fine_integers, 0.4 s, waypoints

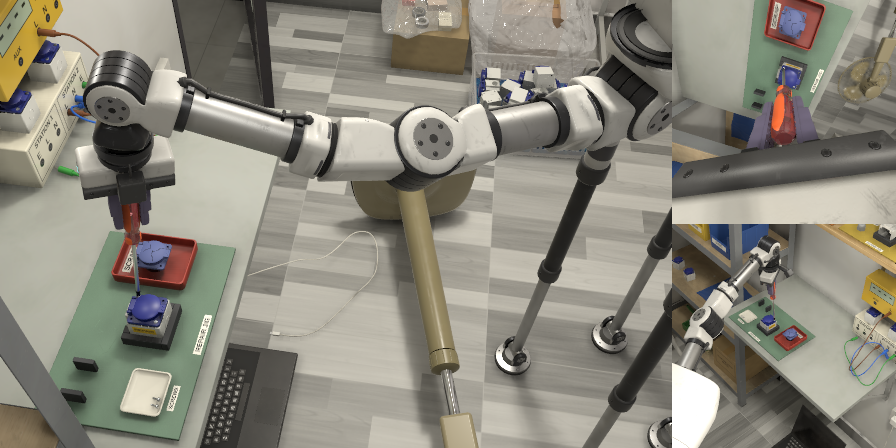R 956 -29 256, 14 -2 -99, -99 -6 -14, 22. Base. Camera 883 661 1066, -18 -59 -79, -96 29 0
95636,-2881,25572,-22184,21019,-1778,2232,0,0,0

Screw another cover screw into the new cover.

95873,-2938,24777,-11317,28037,-1025,33,7,-1,0
